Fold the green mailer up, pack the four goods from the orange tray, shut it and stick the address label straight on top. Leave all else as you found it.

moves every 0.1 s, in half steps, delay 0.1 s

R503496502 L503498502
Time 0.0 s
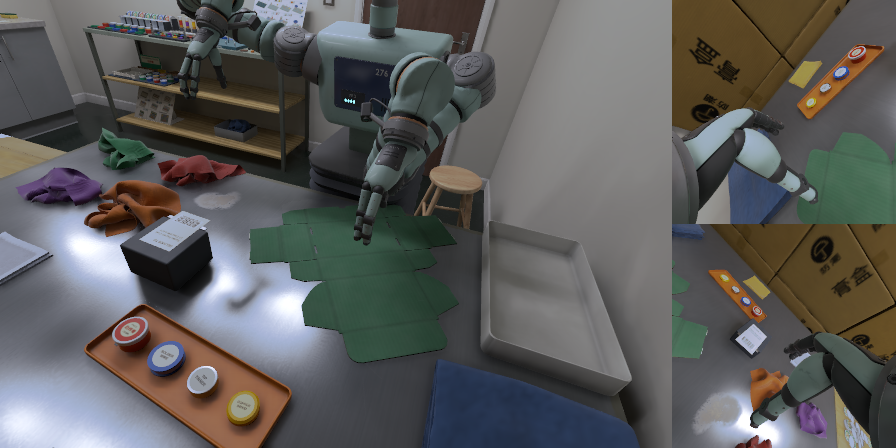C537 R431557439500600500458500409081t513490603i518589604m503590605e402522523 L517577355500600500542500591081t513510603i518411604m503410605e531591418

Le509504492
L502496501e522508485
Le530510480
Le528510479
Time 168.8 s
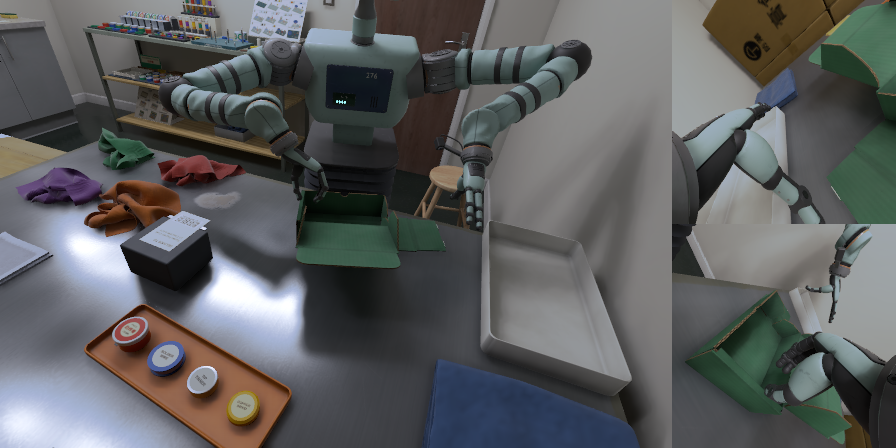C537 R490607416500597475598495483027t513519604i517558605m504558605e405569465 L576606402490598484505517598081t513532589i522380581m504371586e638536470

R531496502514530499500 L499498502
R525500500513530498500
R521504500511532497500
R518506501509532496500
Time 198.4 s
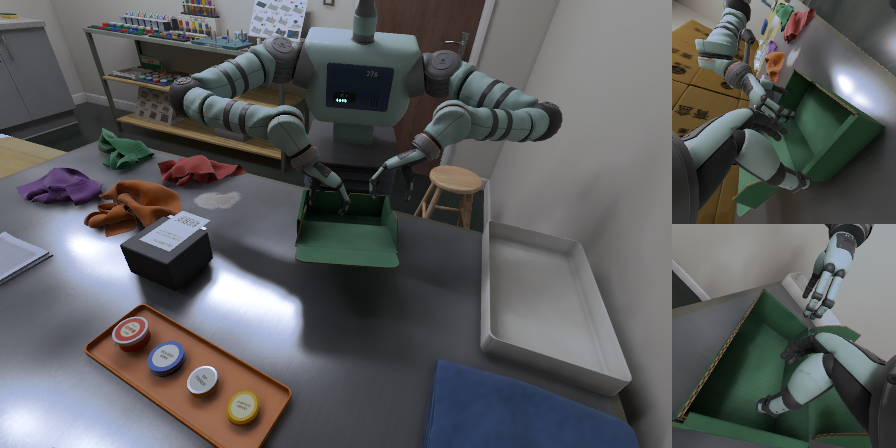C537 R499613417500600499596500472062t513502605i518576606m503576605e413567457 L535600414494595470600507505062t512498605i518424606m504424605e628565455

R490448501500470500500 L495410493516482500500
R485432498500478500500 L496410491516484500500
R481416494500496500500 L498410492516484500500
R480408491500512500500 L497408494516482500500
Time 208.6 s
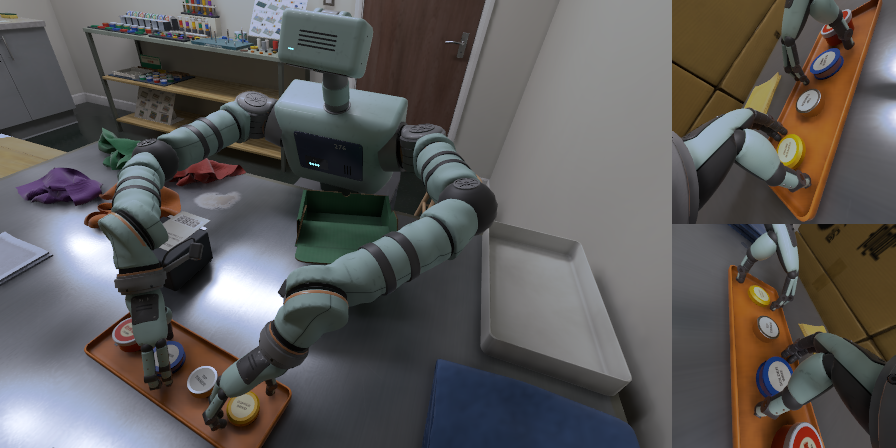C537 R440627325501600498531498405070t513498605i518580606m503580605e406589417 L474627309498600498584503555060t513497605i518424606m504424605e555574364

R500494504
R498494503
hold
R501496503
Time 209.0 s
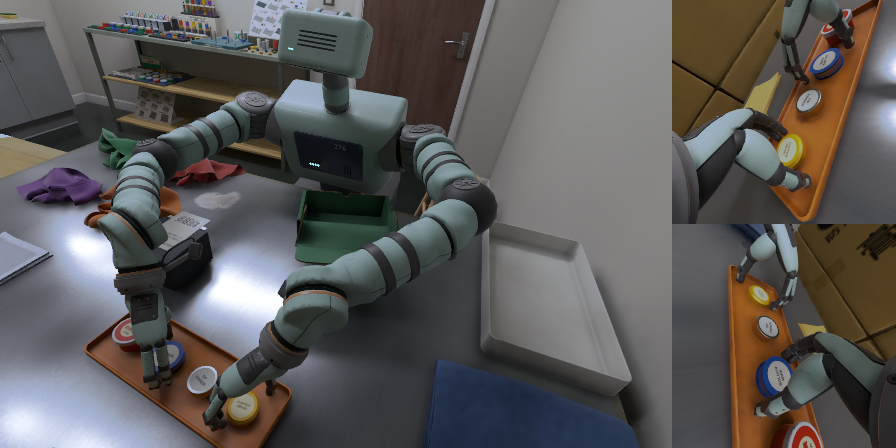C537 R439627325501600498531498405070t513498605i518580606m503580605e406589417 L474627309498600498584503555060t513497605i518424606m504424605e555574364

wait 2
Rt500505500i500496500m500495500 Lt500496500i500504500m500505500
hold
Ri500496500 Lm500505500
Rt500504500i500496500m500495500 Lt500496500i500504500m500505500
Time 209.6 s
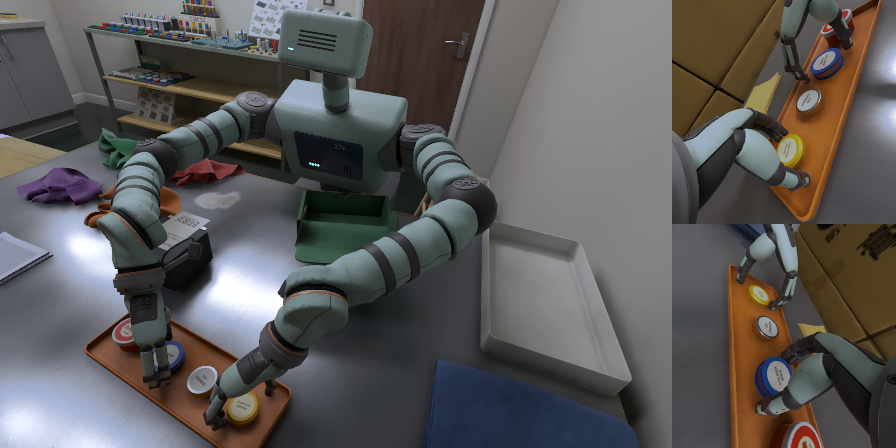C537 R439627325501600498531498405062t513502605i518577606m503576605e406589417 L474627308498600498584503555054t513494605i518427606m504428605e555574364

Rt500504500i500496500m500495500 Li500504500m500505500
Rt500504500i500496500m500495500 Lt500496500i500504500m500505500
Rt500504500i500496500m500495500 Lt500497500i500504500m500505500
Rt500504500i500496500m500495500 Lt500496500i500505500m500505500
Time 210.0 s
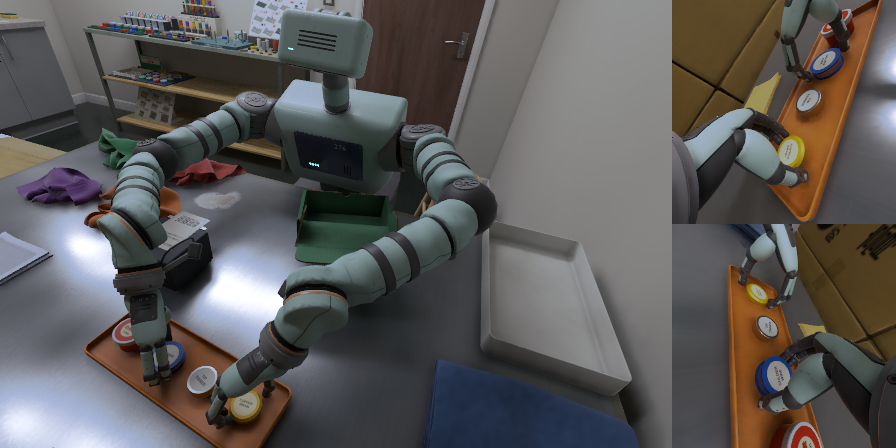C537 R439627325501600498531498405053t513506605i518572606m503571605e406589417 L474627308498600498584503555046t513490605i518431606m504433605e555574364

Rt500504500i500496500m500495500 Lt500496500i500505500m500505500
Rt500504500i500496500m500495500 Lt500501500i500505500m500499500
Rt500499500i500496500m500495500 Lt500497500i500502500m500501500
Rt500499500i500500499m500499500 Lt500491499i500504499m500502499
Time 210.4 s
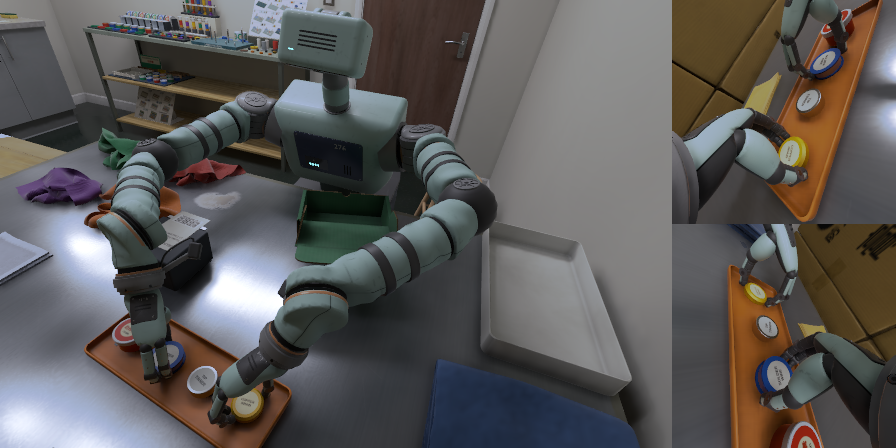C537 R439627325501600498531498405046t513509605i518568606m503566606e406589417 L474627308498600498584503555043t513491605i518435606m504435605e555574364

Rt500506499i500498499m500499499 Lt501485498i500507499m500505499
Rt501513499i500495499m500498499 Lt501485498
Rt501516499i500492500m500496499 Lt501485498i500510499m500506499
Rt501513499 Lt500490499i500507499m500505499
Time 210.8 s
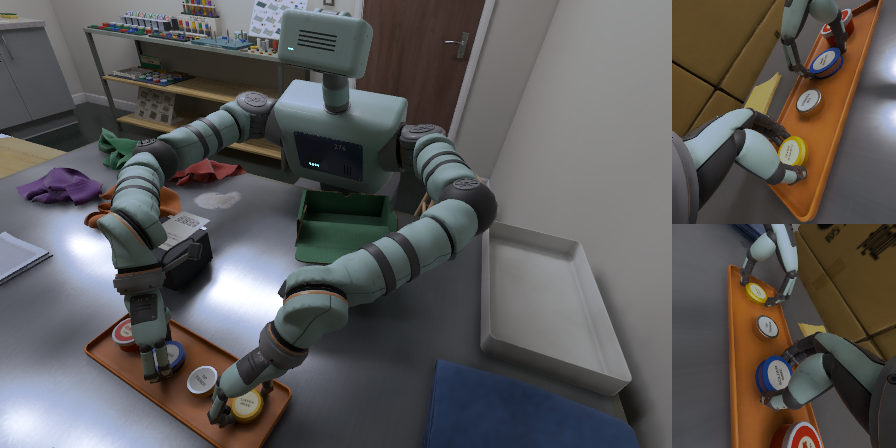C537 R439627324501600498531498405042t513512604i518567605m503565605e406589417 L474627308498600498584503555040t513488605i518435606m503436605e555574364

R501486503t500513498i500490499m500493499 L501488503
R501470503 L501470503i499507499
R502446505 L502444505
R501418507i499491499e507458495 L502418508
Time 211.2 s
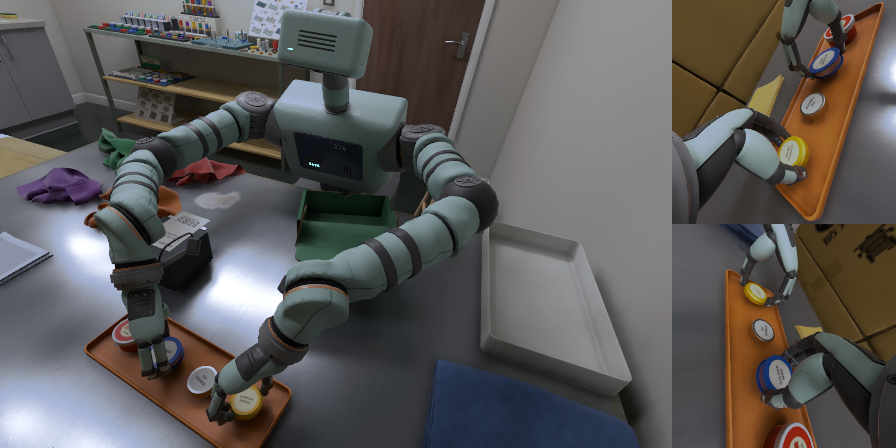C537 R439621324501600498531498405041t513512604i518566605m503564605e406586416 L474621308498600498584503555040t513489605i518436606m503436605e555571364

R502406517500498500500e500450500 L504406518500502500500
R504408534500496500500 L510406535500504500500
R507418550500496500500 L514416552501504498500e524452514
R507424561500496500500 L518424563501506498500t501488498
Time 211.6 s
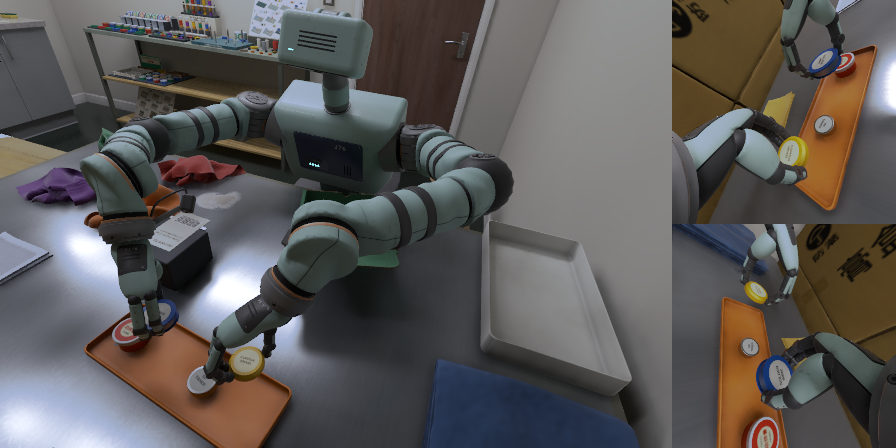C537 R440604329501600498533498405041t513512604i518566605m503564605e404578418 L476604313498600498585503553040t513489605i518436606m503436605e558563366

R506430570500494500500 L520428571500508500500t501486498i500508499m500505499
R507434573500492500500 L521432574500508500500t501485498i500509498m500506499
R510438577502488501500 L523438577501512498500
R509446581503484499500 L525450583501520498500
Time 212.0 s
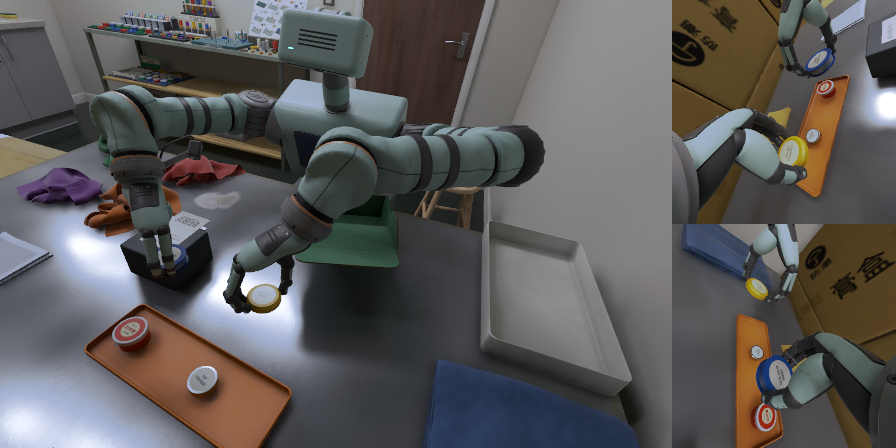C537 R442588347500600497539497408041t513511604i518566605m503564605e394568428 L480587331498600498588503547040t513488605i518436605m503437605e570551371

R508460583503478499500 L524464584504528497500
R508474583502470501500 L523478582504534497500
R509486581503466502500 L521490576501536498500e527500509
R508494576504466500500 L520496571501536498500
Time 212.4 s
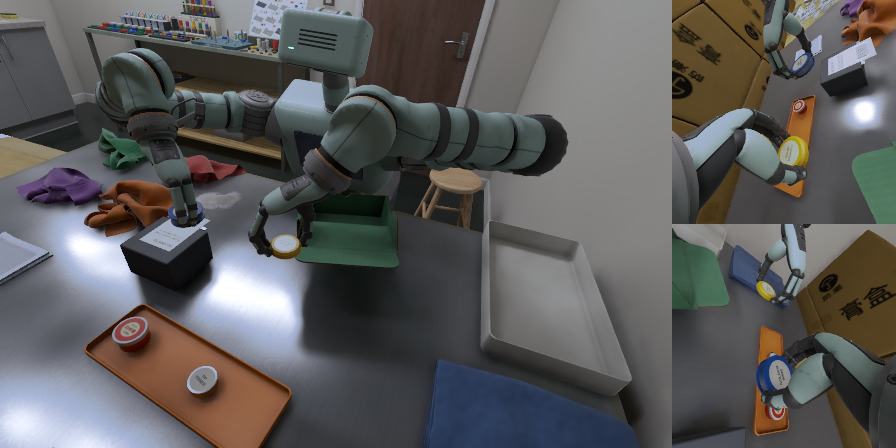C537 R443582364500600498557498418041t513512604i518566605m503564605e387566437 L485583348499600499597502525040t513489605i518436605m503437605e578550374

R509496574503464499500 L521496569504536497500
R509498574503464499500 L521498569504536497500
R505498556503474499500 L515498554501528498500
R503498527502488501500 L508498527501514498500
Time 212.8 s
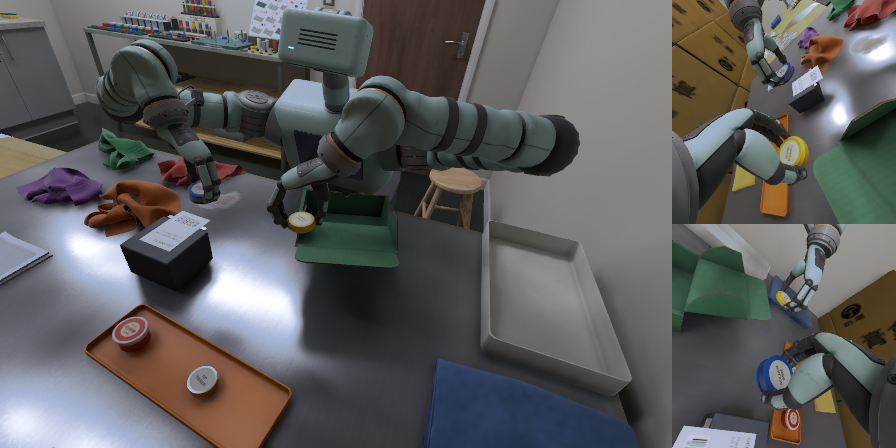C537 R445582379500600499575499433041t513512604i518566605m503564605e382568443 L489582362500600499600500500040t513489605i518436605m503437605e583551376

R502498505502496501500 Lt500487498i499507499m501505499
Lt500489499i499506499m501504499
R502496501
hold
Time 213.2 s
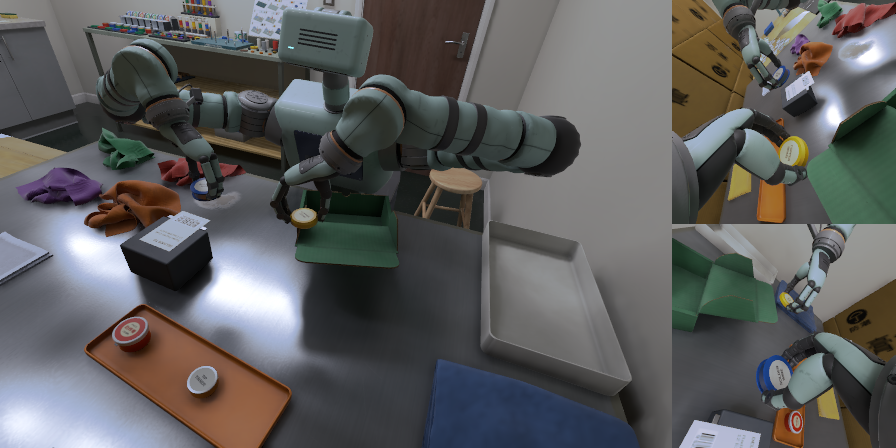C537 R445582379500600500576500435041t513512604i518566605m503564605e382568443 L489582363500600500600500498040t513489605i517436605m504437605e583551376

hold
R503496504
hold
hold
hold
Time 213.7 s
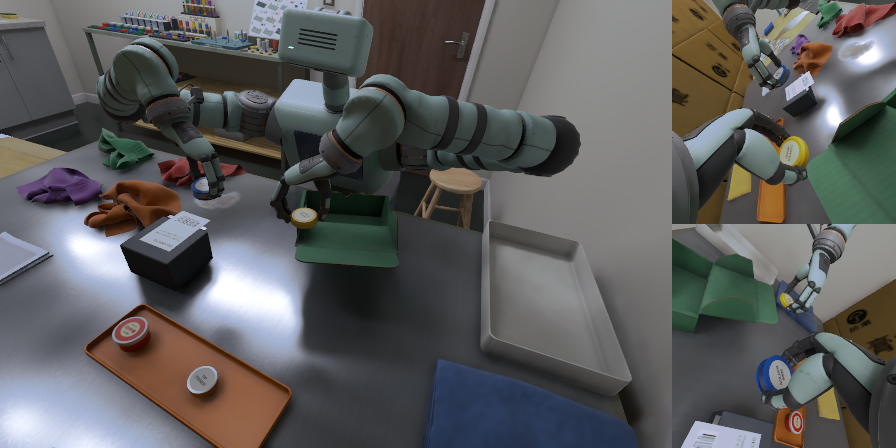C537 R445582380500600500576500435041t513512604i518566605m503564605e382568443 L489582363500600500600500498040t513489605i517436605m504437605e583551376

B497499503
B487497513
B473495527
B460492539
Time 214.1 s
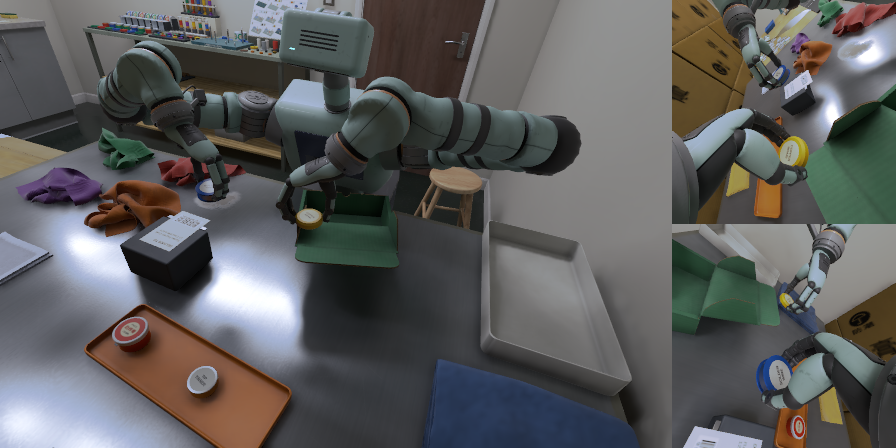C537 R450583381500600501578500438041t513512604i518566605m503564605e385567444 L495583366501600501600499503040t513489605i517436605m504437605e589551385

B451489548
B445488554
B443487556
B445487554
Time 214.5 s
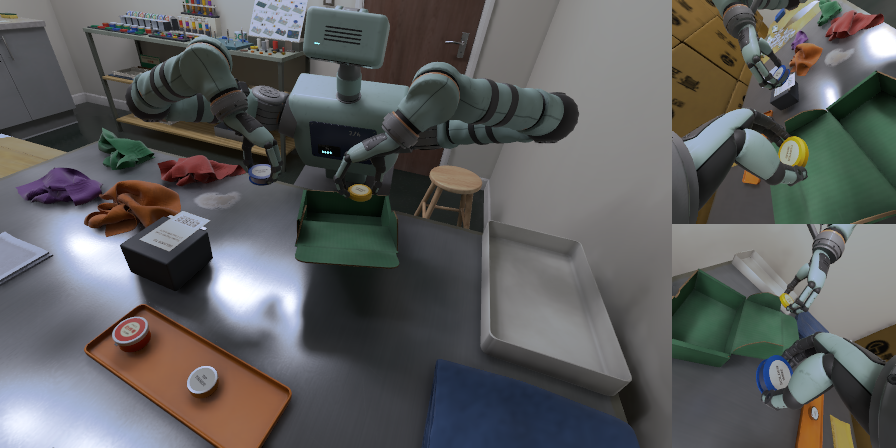C537 R472582399500600500587500451041t513512604i518566605m503564605e397567448 L519582391500600500598500519040t513489605i517436605m504437605e608551422

B450489550
B459491541
B471494529
R497500496 B484497516
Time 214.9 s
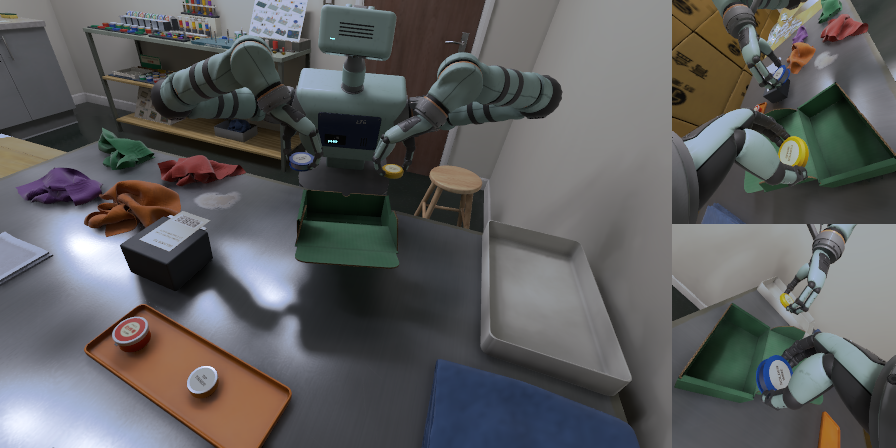C537 R487582414500600499593500463041t513512604i518566605m503564605e406568452 L534582412500600500595500531040t513489605i517436605m504437605e618551453

hold
hold
hold
hold
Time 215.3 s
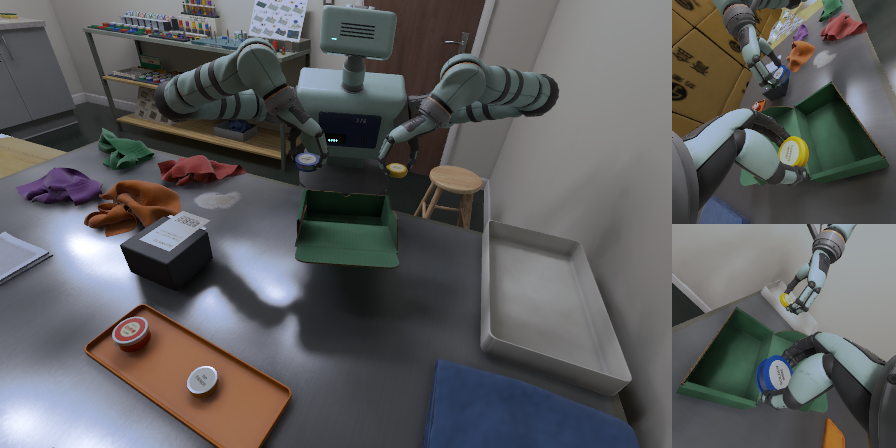C537 R487583413500600500593500464041t513512604i518566605m503564605e407568452 L535583411501600501595499532040t513489605i517436605m504437605e618551456

hold
hold
hold
hold
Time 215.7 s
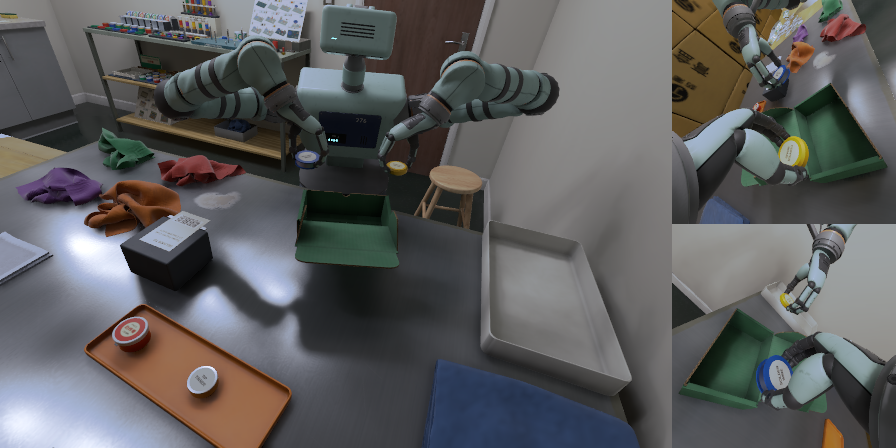C537 R487582414500600500593500464041t513512604i518566605m503564605e407568453 L535582413500600500595500532040t513489605i517436605m504437605e619551456

R519520520500484500500 L483522497500516500500
R535544540500468500500 L466544495500532500500
R540556543500464500500 L461556492500536500500
R540560543500466500500 L461560492499534502500t500487498i500507499
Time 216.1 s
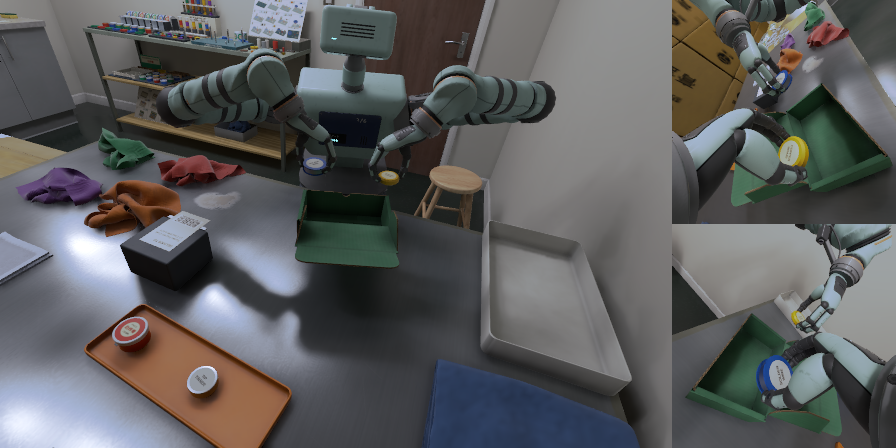C537 R493591420500600500598500482041t513512604i518566605m503564605e408573450 L529591411501600500599499513040t513489605i517436605m504437605e614556449

R535570536501472498500 L466572495500528504500t501486498i500508499m500505498
R527582525500480496500 L473584499500518504500t501484498i500509499m500506498
R517590514500490496500 L484592500500510504500t501485498e490552481
R508592507 L492592502
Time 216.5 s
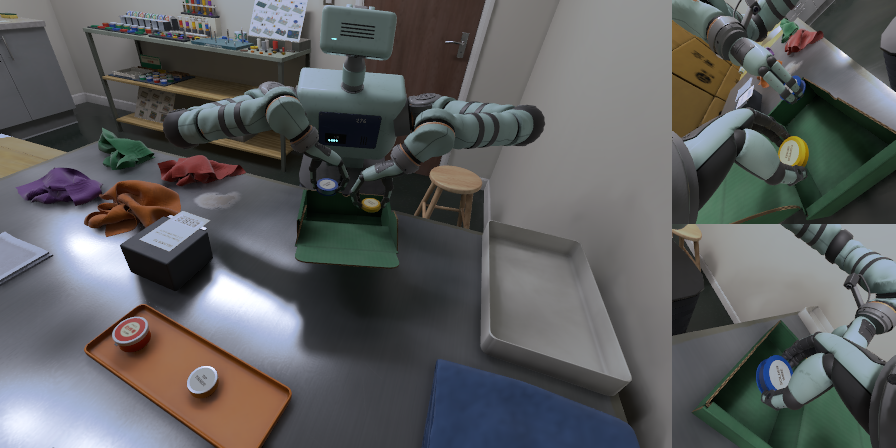C537 R500610425502600500600498498041t513512604i518566605m503564605e410586448 L523610409498600501600502497040t513489605i518436605m503437605e610568443

R503580504 L498580503
R501564503 L501564503
R499546502 L501546503
R499530502 L501530503
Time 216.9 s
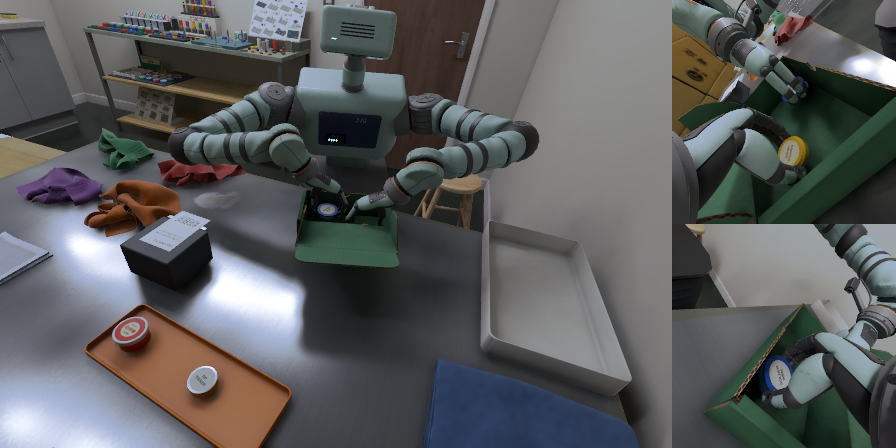C537 R500625425502600500600498498041t513512604i518566605m503564605e409596450 L523625410497600501600503497040t513489605i518436605m503437605e610576442

R501512503 L501514503
hold
hold
hold
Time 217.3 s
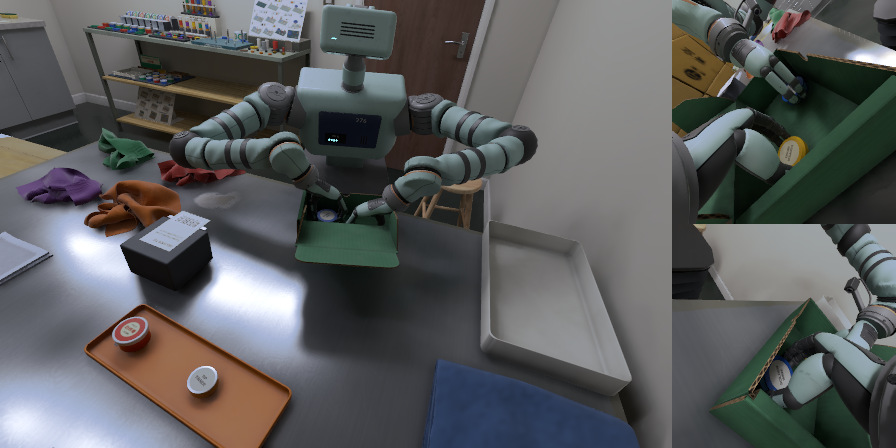C537 R500627426502600500600498498041t513512604i518566605m503564605e409598450 L523628410497600500600503497040t513489605i518436605m503437605e610577442

hold
R500498500
R501498498
R500496500
hold
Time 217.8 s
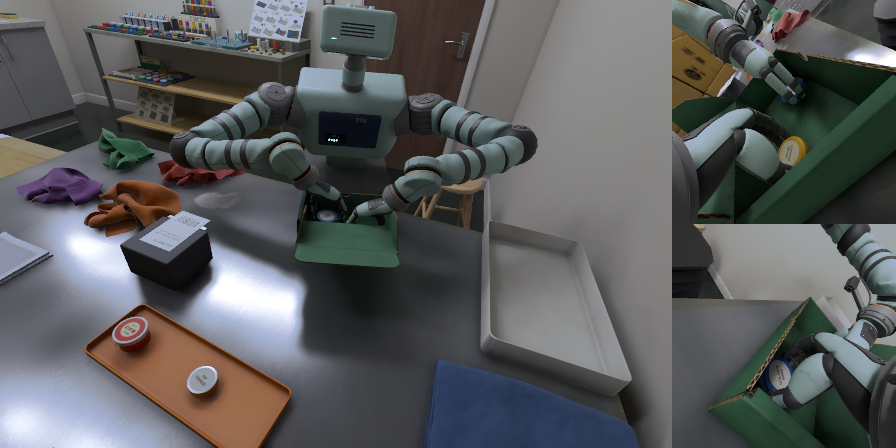C537 R500627425502600500600498498041t513512604i518566605m503564605e410598450 L523628410497600500600503497040t513489605i518436605m503437605e610577442

hold
Rt500510499i500494499m501496499 Lt500489499i499507499m500504499
Rt500503500i500498500m500499500 Lt500496500i500502500m500501500
Rt500499500i500501500m500501500 Lt500501500i500499500m500499500
Rt500499500i500501500m500501500 Lt500501500i500499500
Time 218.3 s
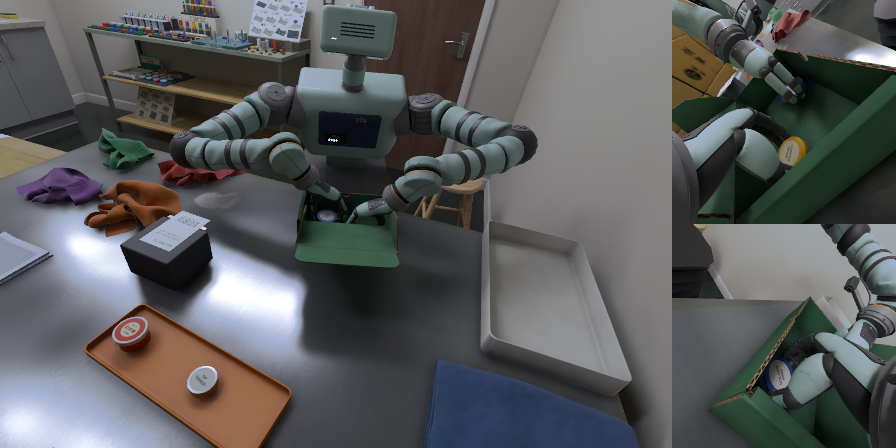C537 R500627425502600500600498498041t513511604i518566605m503564605e409598450 L523628410497600500600503497040t513489605i518436605m503436605e610577442

Rt500499500i500502500m500502500 Lt500502500i500498500m500498500
Rt500498500i500502500m500502500 Lt500502500i500498500m500497500
Rt500495500i500506500m500508500 Lt500505500i500493500m500493500
Rt500488500i500512500m500513500 Lt500510500i500489500m500488500
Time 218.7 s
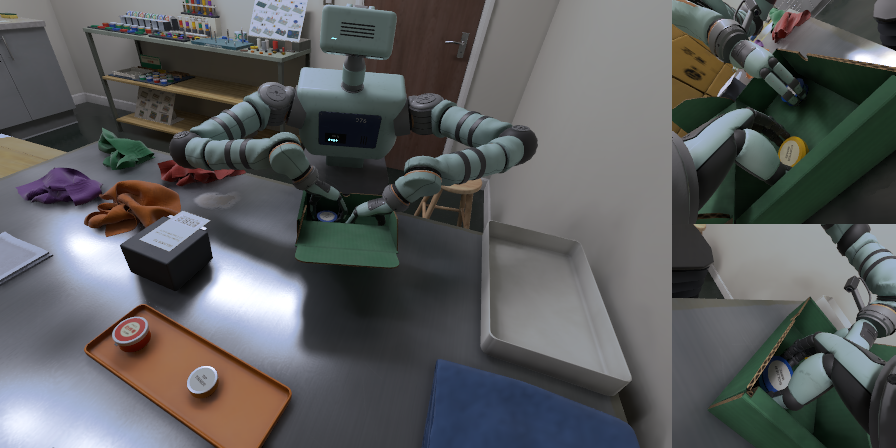C537 R500627425502600500600498498047t512508604i518569605m503567606e409598450 L523628410497600500600503497046t513492605i518433606m503433605e610577442

Rt500491500i500510500m500511500 Lt500507500i500490500
Rt500495500i500505500
hold
hold
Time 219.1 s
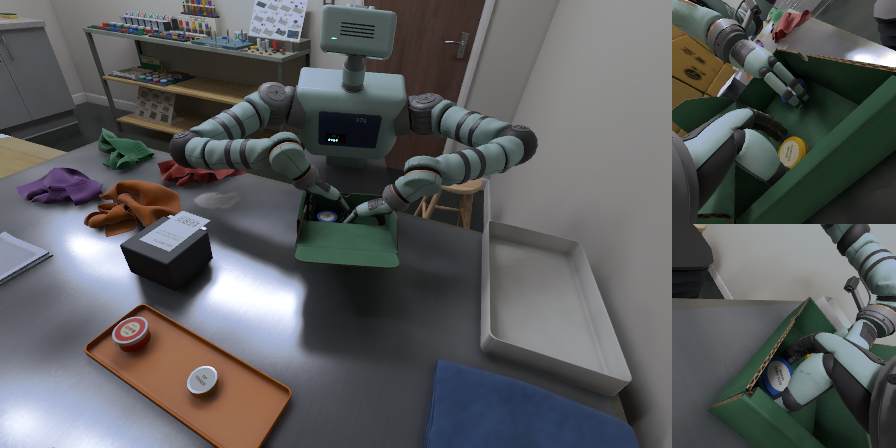C537 R500627425502600500600498498067t512499604i518579605m503578606e409598450 L523628410497600500600503497064t513499605i518422606m503423605e610577442

R501492503 L499490502
R501460503 L499458502
R499424502 L502426501
R497408501500502500500 L503412504500498500500e497454505
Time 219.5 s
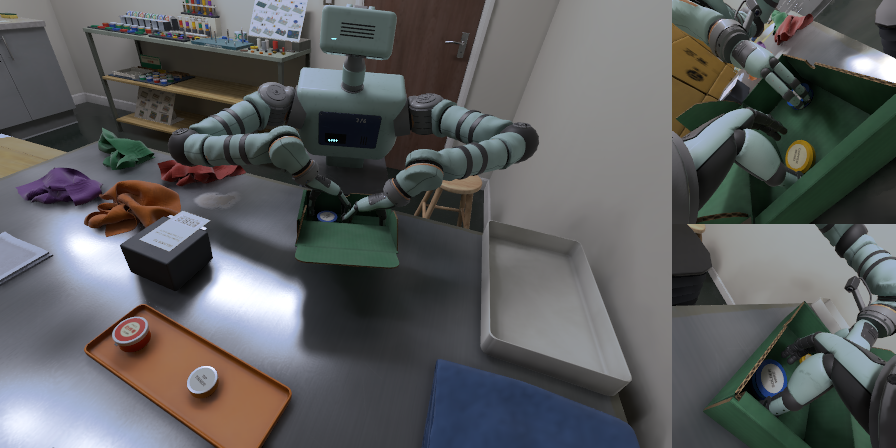C537 R500619425502600500600498498067t512499604i518579605m503579606e410592449 L523619409497600500600503497064t513499605i518422606m503422605e611573442

R494408494500504500500 L504410505500494500500
R484412484500512500500 L516412504501488498500
R475418475500522500500 L525416505501480498500
R468424468501528503500 L531420506499474497500
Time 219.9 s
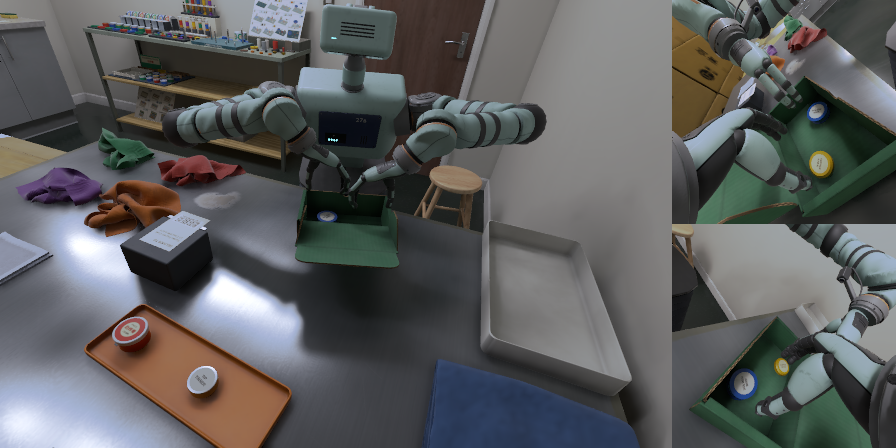C537 R496600421502600500599498488067t512499604i518579605m503579606e409580449 L526600410498600500600502507064t513499605i518422606m503422605e613562446

R462426465501530503500 L537422507499470497500
R462426465499530502500 L539424508501468498500
R466432467499528502500 L535430508501472498500
R480458479501518503500 L520456505501484498500
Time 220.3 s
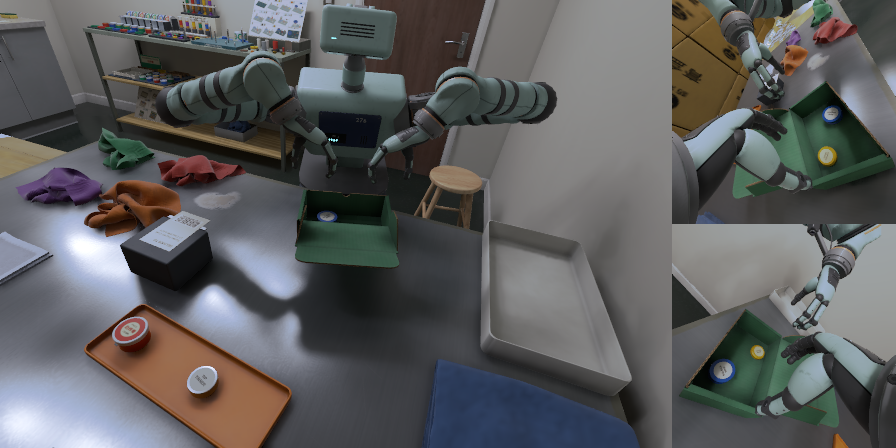C537 R489586414501600500595499468067t512499604i518579605m503579606e407571451 L533586411499600500596501527064t513499605i518422606m503422605e617555452

R492484493 L506484501
hold
L499498502498500499500
hold
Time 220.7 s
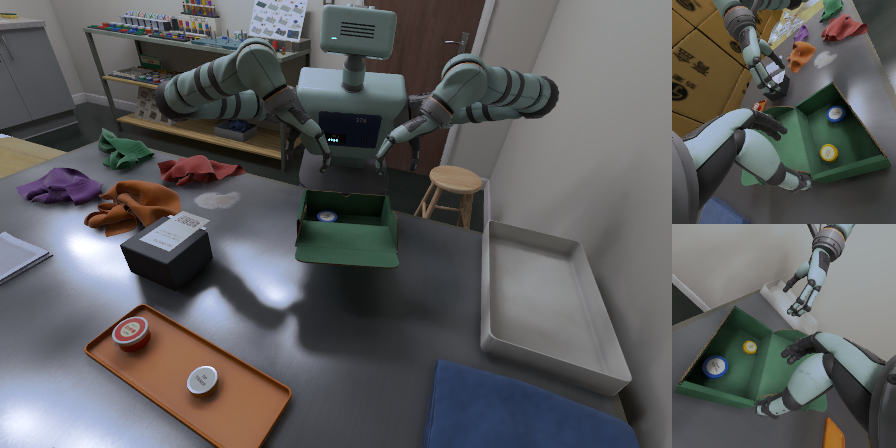C537 R487583412500600501593500463067t512499604i518579605m503579606e407568452 L535583411500600500595500532064t513499605i518422606m503422605e618552455

hold
hold
hold
B503500497
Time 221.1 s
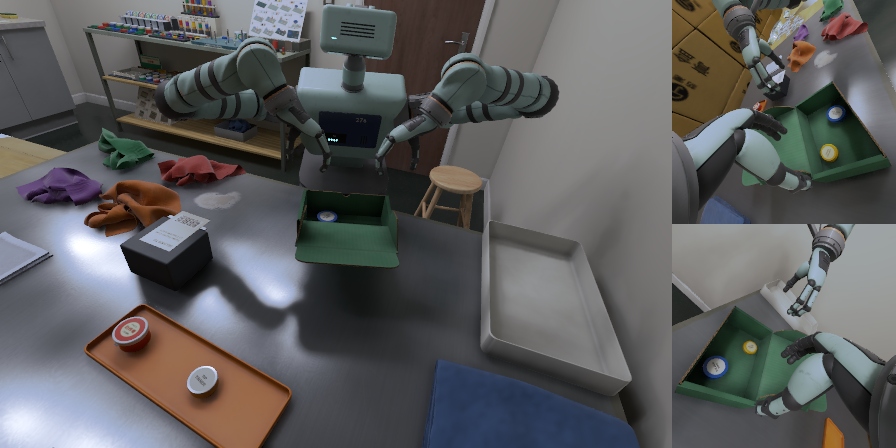C537 R487583412500600500593500463067t512499604i518579605m503579606e407567452 L535583411500600500595500532064t513499605i518422606m503422605e618552455

B511498489
B522496477
B533495466
B542493457
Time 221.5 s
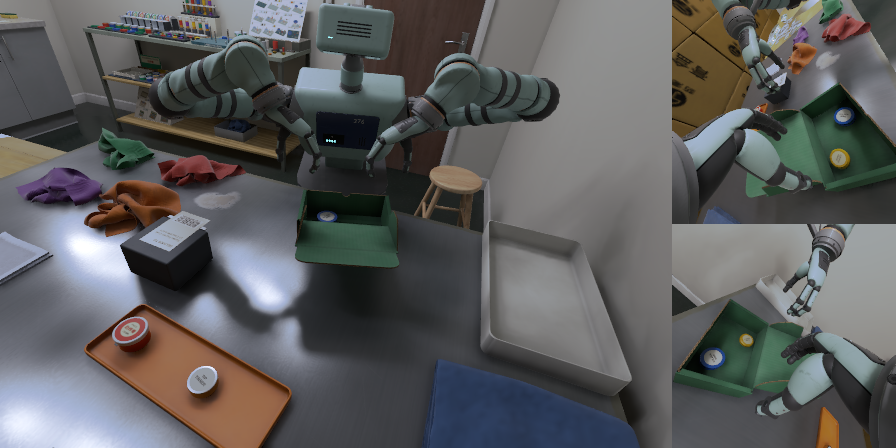C537 R477582406500600500590500457067t512499604i518579605m503579606e400568450 L525582402500600500597500525064t513499605i518422606m503422605e610552439

B548492451
B551491448
B551491447
B549491449
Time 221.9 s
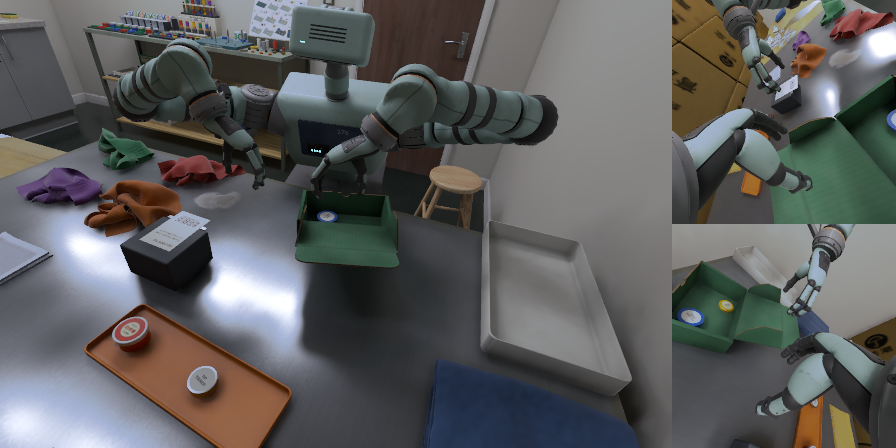C537 R451583390500600501583501444067t512499604i518579605m503579606e382568447 L497583379500600500600500510064t513499605i518422606m503422605e588552403

B544492455
B537494463
B527496472
B515497483
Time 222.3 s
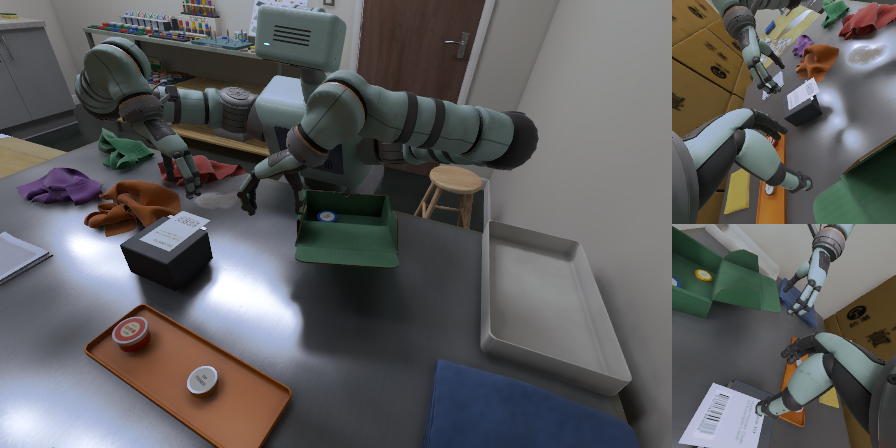C537 R431583383500600501576500435067t512499604i518579605m503579606e370567447 L475583366501600500600499499064t513499605i518422606m503422605e571552383

hold
hold
hold
hold
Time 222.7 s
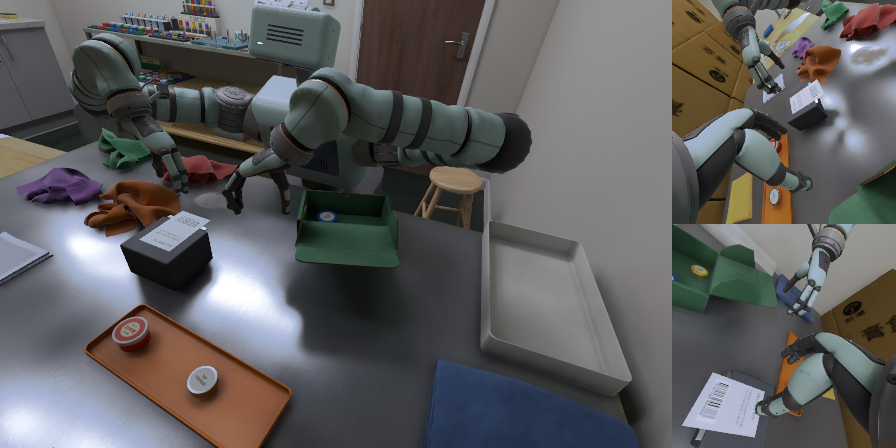C537 R428582384500600500575500434067t512499604i518579605m503579606e367567448 L473582366500600499600500497064t513499605i518422606m503422605e566552378

hold
hold
hold
hold
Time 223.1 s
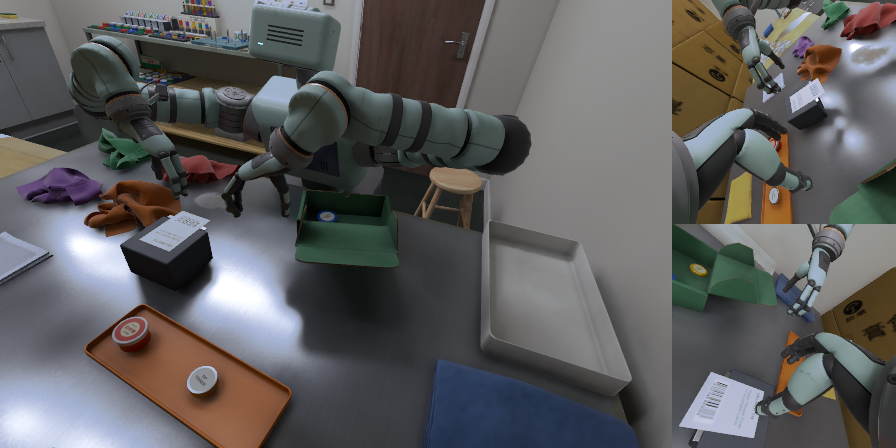C537 R428583382500600501575500434067t512499604i518579605m503579606e367567448 L472583365500600500600500497064t513499605i518422606m503422605e566552377

R503496504
hold
R499498490500506500500t500501500 L498498492500494500500
R496496463498520499500 L492498470500480500500t500495500i500502500m500502500
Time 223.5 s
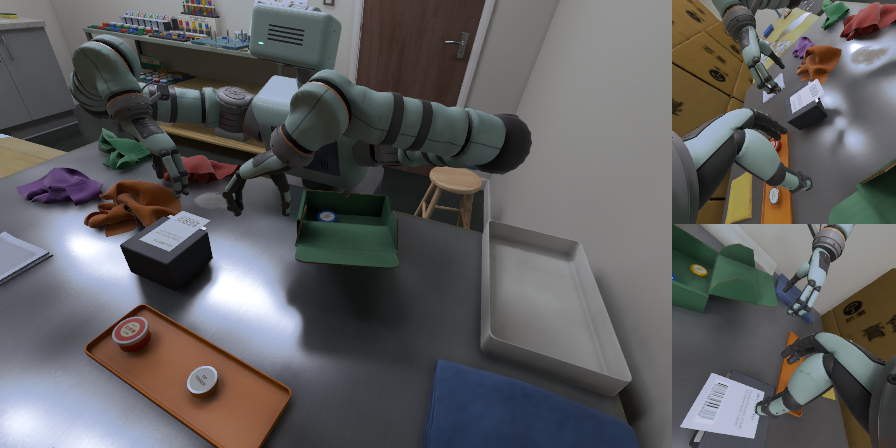C537 R428583382500600500574500433067t512499604i518579605m503579606e367567448 L472583365500600500600500498064t513499605i518422606m503422605e566552377

R494496441498532499500 L485496453499470502500t500500499i500499500m501500500
R494498433498536499500 L482498446499466502500t500495500i500503500m500502500
R494502430497536501500 L483498445499466502500t500501500i500501500m500501500
R492510424496536500500 L481500444499466502500
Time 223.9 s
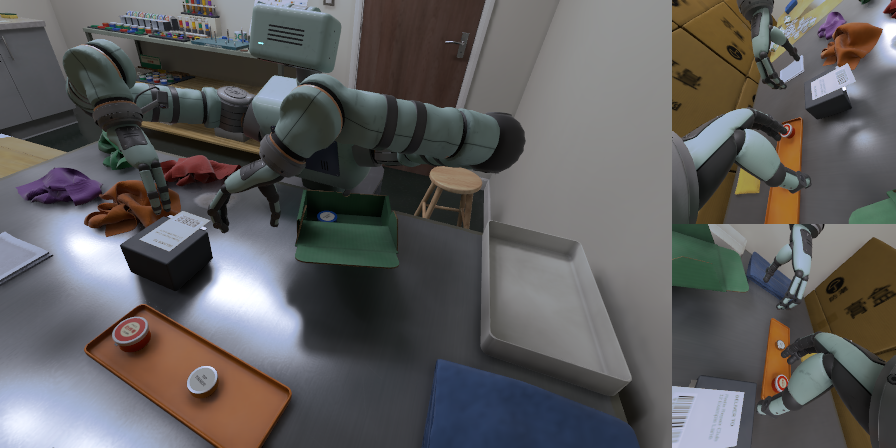C537 R426583367501600500554500416066t512500604i518579605m503579606e372566441 L468583353500600500597500523060t513496604i518424606m503424605e561551376

R492520420496534500500 L481506439498466503500
R492538420497526501500 L478518433498466503500
R493554423497518501500 L477534427497470501500e458512485
R492564424497512501500 L477548430497480501500e457520483
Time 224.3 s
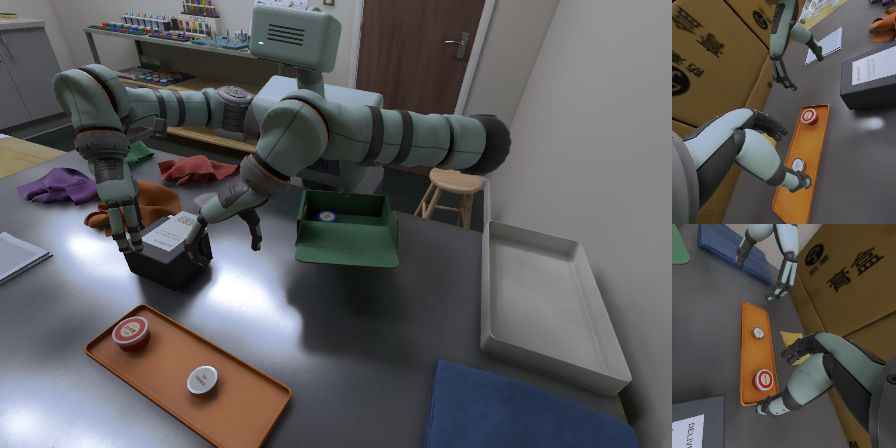C537 R425592349501600499536499407066t512500604i518579605m503579606e379570431 L464587337498600500589502546061t513498605i518424606m503424605e554552374

R491568431497508501500 L477558434497488501500
R495568440497506501500 L481562436497490501500
R496568454497504501500 L482564442499492502500
R498568476 L483566449499494502500
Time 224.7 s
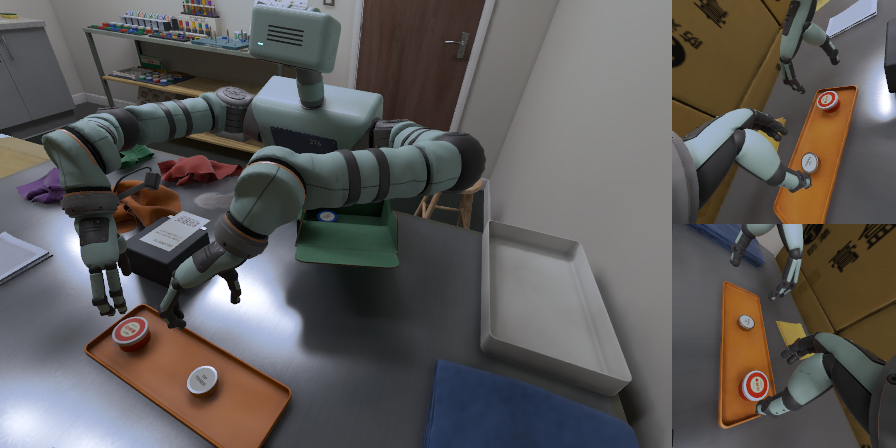C537 R423607335501600499532499405066t512500604i518579605m503579606e386578424 L459601323498600500585502553061t513498605i518424606m503424605e545560370

R500556491497502501500 L488566461497496501500
R498526499 L494564478
R501504503 L497550494
L500524500
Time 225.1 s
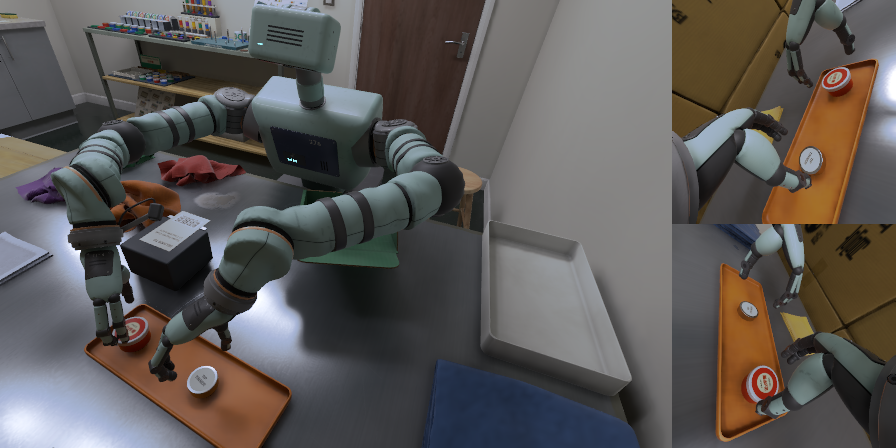C537 R423615333501600498531498405066t512500604i518579605m503579606e386583424 L457615317498600499584502554061t513498605i518424606m503424605e541568368

L503504504500498500500
hold
L501496503
R499506502 L499508502
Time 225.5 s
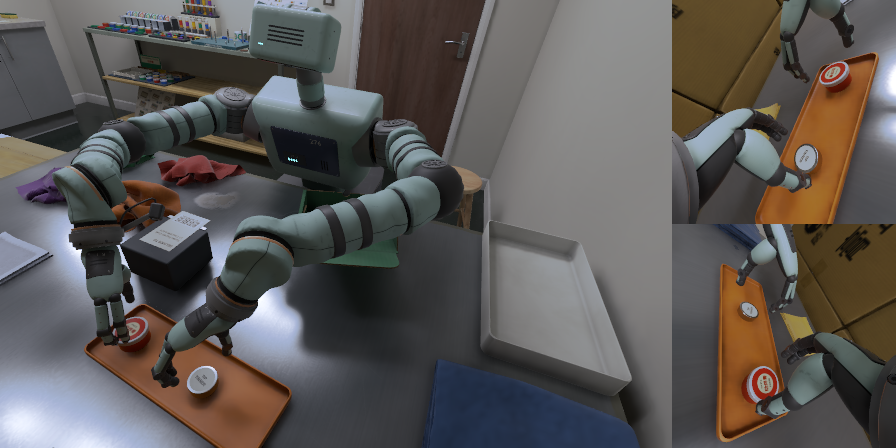C537 R423615333500600498531498405066t512500604i518579605m503579606e386583424 L457616317498600499584502555061t513498605i518424606m503424605e541568367

R497528501500498500500 L499534502
R498544499 L501550503498498499500e490524497
R500546500 L501544503e492520498
R501532503 L501526503e492518498
